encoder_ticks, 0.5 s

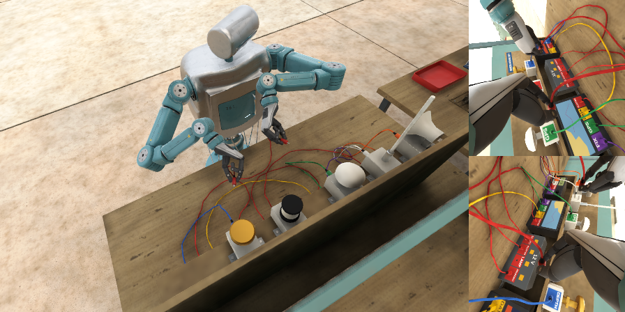R joints 60 49 -36 138 38 -84 -18, 523 -213 212, 69 -37 -62, 47 88 -1, 3, tips 16 34 124, 17 58 125, 6 45 63. L joints 107 21 -80 128 42 -94 21, 487 18 257, 71 34 -62, -43 90 0, 3, tips 16 -34 124, 17 -58 126, 7 -45 63. Torso joints 238. Base. Camera 949 -375 995, -54 22 -81, 47 88 -7
2731,2611,1643,3619,2484,1092,1846,3,16,34,124,17,58,125,6,45,63,3271,2281,1141,3510,2530,980,2284,3,16,-34,124,17,-58,126,7,-45,63,238,0,0,2048

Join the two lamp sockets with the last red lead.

2642,2625,1612,3564,2511,1301,1712,0,18,49,119,19,44,120,6,44,63,3264,2210,1150,3357,2549,1164,2138,0,17,-49,119,19,-42,120,6,-45,63,238,0,0,2048
